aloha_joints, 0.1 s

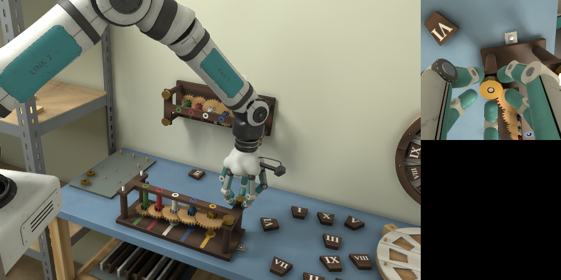R joints 51 44 91 0 46 -152, 428 -459 126, 0 0 -100, -18 98 0, 37, tips 0 -27 146, 25 -8 147, 16 21 146, -15 21 146, -25 -8 146. Torso joints 778. Base. Camera -422 -462 688, 90 10 -43, 14 -99 6
[0.895, 0.762, 1.585, 0.000, 0.796, -2.650, 0.23, 0.000, -0.027, 0.146, 0.025, -0.008, 0.147, 0.016, 0.021, 0.146, -0.015, 0.021, 0.146, -0.025, -0.008, 0.146, 0.778, 0.000, 0.000, 0.000]

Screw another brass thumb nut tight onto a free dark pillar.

[0.894, 0.762, 1.586, -0.002, 0.797, -2.979, 0.18, 0.000, -0.023, 0.146, 0.020, -0.006, 0.147, 0.013, 0.017, 0.146, -0.014, 0.019, 0.146, -0.021, -0.007, 0.146, 0.778, 0.000, 0.000, 0.000]
